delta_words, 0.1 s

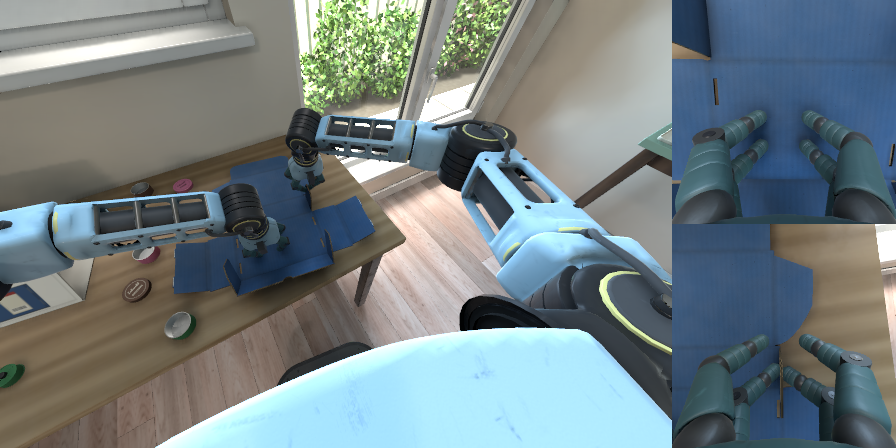R -88 471 475, -12 94 33, 94 0 35, 30, tips 19 -23 131, 19 24 131, -19 4 125, -19 -11 131. L -178 512 289, -8 97 24, 94 0 34, 36, tips 19 26 131, 19 -26 131, -19 -26 131, -19 26 131. Base. Head -20 55. Camera 535, 0 82 57, 100 0 0

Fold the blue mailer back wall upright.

R right 7 up 9 near 16 tipaway 2t500500500i500500500m500488492r500514494 L down 10 near 1 tipaway 0 open 1t500500500i500500500m500495501r500507502 B500500500
